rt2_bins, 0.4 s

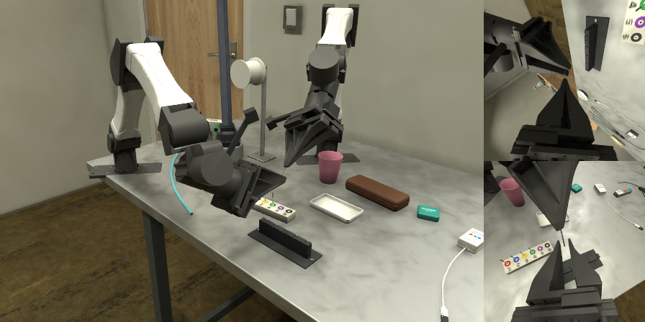R 426 63 130, -17 86 -49, 91 32 25, 15. L 407 85 155, 69 -41 -60, -10 77 -63, 0. Camera 1060 -93 453, -91 12 -40, 13 99 0

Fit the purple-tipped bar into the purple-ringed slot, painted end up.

0 130 118 133 128 128 127 206 125 130 130 132 130 126 255
